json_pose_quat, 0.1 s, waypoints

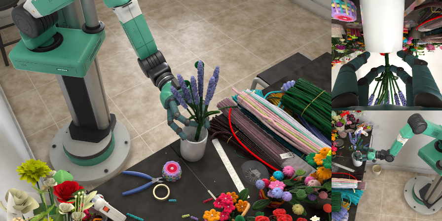R 392 616 133, 75 65 -16, -66 75 0, 62, tips 18 -46 151, 18 32 151, -18 13 146, -18 -12 146. Camera 895 616 765, -64 -11 -76, -17 98 0
{"arm": {"position": [0.392, 0.616, 0.133], "rotation": [0.608, -0.268, 0.712, 0.226], "gripper": 0.062, "thumb": [0.018, -0.046, 0.151], "index": [0.018, 0.032, 0.151], "middle": [-0.018, 0.013, 0.146], "ring": [-0.018, -0.012, 0.146]}}

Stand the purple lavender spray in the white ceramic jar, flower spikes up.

{"arm": {"rotation": [0.606, -0.265, 0.715, 0.227], "gripper": 0.099, "thumb": [0.018, -0.069, 0.145], "index": [0.018, 0.048, 0.151], "middle": [-0.018, 0.006, 0.144], "ring": [-0.018, -0.004, 0.143]}}
